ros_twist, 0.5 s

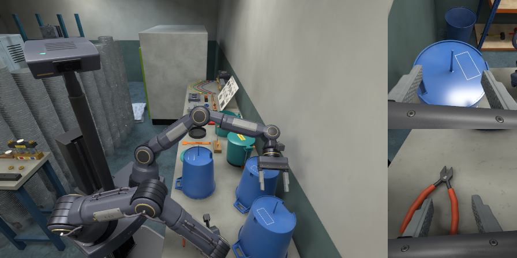R 425 107 49, -58 45 -68, 62 78 -1, 52. L 665 269 320, 35 -71 -61, -91 -42 -3, 80. Base. Camera 650 -318 908, -43 72 -54, 86 52 0

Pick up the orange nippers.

right_twist: {linear: {x: -0.007, y: 0.010, z: -0.056}, angular: {x: 0.00, y: 0.00, z: 0.00}}
right_gripper: {position: 0.032}
left_twist: {linear: {x: 0.014, y: -0.010, z: -0.001}, angular: {x: -0.01, y: 0.05, z: 0.01}}
left_gripper: {position: 0.080}
cmd_vel: {linear: {x: 0.000, y: 0.000}, angular: {z: 0.000}}
